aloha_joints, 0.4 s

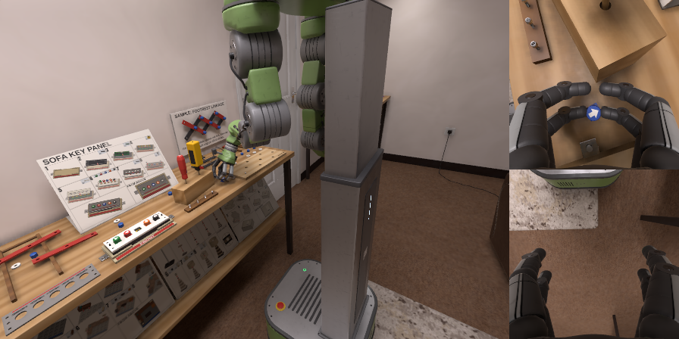R joints 101 -15 6 76 160 79 56, 66 -422 609, -1 0 -100, 100 -1 -1, 126, tips 18 -74 147, 18 74 147, -18 74 147, -18 -74 147. L joints -36 -15 68 33 108 117 -21, 497 81 836, 17 52 -84, 95 -31 0, 9, tips 18 13 130, 18 -12 129, -18 -16 131, -18 16 131. Torso joints 761. Base. Camera -267 708 1330, 59 -69 -43, -79 -61 -9
[-0.630, -0.256, 1.194, 0.569, 1.893, 2.040, -0.371, 0.07, 0.018, 0.013, 0.130, 0.018, -0.012, 0.129, -0.018, -0.016, 0.131, -0.018, 0.016, 0.131, 1.763, -0.269, 0.104, 1.322, 2.786, 1.371, 0.983, 1.00, 0.018, -0.074, 0.147, 0.018, 0.074, 0.147, -0.018, 0.074, 0.147, -0.018, -0.074, 0.147, 0.761, 0.000, 0.000, 0.000]

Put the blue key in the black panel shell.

[-0.629, -0.279, 1.244, 0.574, 1.870, 2.077, -0.408, 0.06, 0.018, 0.013, 0.129, 0.018, -0.011, 0.129, -0.018, -0.011, 0.129, -0.018, 0.012, 0.129, 1.765, -0.269, 0.104, 1.322, 2.787, 1.372, 0.980, 1.00, 0.018, -0.074, 0.147, 0.018, 0.074, 0.147, -0.018, 0.074, 0.147, -0.018, -0.074, 0.147, 0.761, 0.000, 0.000, 0.000]
